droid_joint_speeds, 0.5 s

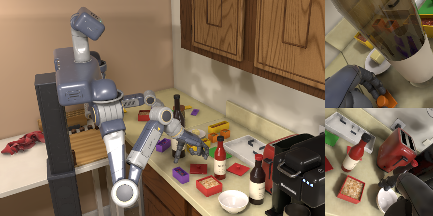R joints 81 42 -74 135 39 -98 26, 379 -255 200, 0 0 -100, 100 0 0, 96, tips 15 -12 123, 23 106 124, 6 106 125, -10 40 66, -22 39 60. L joints 86 39 -91 97 35 -58 6, 480 317 30, 0 0 -100, -100 7 0, 20, tips 15 -29 124, 24 -65 125, 6 -64 125, -10 -40 66, -21 -39 60. Torso joints 723. Base. Camera -53 -1490 971, 24 89 -39, 96 -28 -5

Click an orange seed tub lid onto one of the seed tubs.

[0.00, 0.00, 0.00, 0.00, 0.00, 0.00, 0.00, 0.00, 0.000, 0.000, 0.000, 0.000, 0.000, 0.000, 0.000, 0.000, 0.000, 0.000, 0.000, 0.000, 0.000, 0.000, 0.000, 0.00, 0.00, 0.00, 0.00, 0.00, 0.00, 0.00, 0.87, 0.001, -0.001, 0.000, 0.000, 0.010, 0.000, 0.000, 0.004, 0.001, 0.000, 0.000, 0.000, 0.000, 0.000, 0.000, 0.000, 0.000, 0.000, 0.000]
